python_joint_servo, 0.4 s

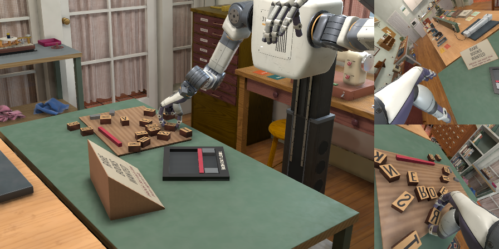R joints -2 32 -27 128 -10 -110 85, 386 -279 35, 0 0 -100, 55 -84 0, 41, tips 15 18 124, 23 74 125, 6 74 126, -10 40 66, -21 39 59. L joints 115 70 -72 108 88 -98 37, 478 346 500, 0 0 -100, -100 0 0, 96, tips 15 12 123, 21 -106 124, 4 -106 125, -13 -107 122, -28 -104 102. Torso joints 799. Base. Camera 1408 1172 744, -56 -74 -37, -80 60 1
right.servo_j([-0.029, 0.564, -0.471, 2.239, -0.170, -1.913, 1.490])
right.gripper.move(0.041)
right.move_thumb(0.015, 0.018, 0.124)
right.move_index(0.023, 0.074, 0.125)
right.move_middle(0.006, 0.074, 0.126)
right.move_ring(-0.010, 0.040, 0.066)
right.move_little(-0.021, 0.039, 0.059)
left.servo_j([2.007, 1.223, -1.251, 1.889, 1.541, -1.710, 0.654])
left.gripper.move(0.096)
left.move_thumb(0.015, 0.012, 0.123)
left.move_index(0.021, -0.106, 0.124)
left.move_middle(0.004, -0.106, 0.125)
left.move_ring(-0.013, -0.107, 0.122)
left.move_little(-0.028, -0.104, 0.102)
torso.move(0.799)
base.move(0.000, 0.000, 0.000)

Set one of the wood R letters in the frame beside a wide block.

right.servo_j([0.005, 0.559, -0.454, 2.294, -0.155, -1.990, 1.453])
right.gripper.move(0.026)
right.move_thumb(0.015, 0.024, 0.123)
right.move_index(0.023, 0.071, 0.124)
right.move_middle(0.006, 0.072, 0.125)
right.move_ring(-0.010, 0.040, 0.061)
right.move_little(-0.021, 0.039, 0.055)
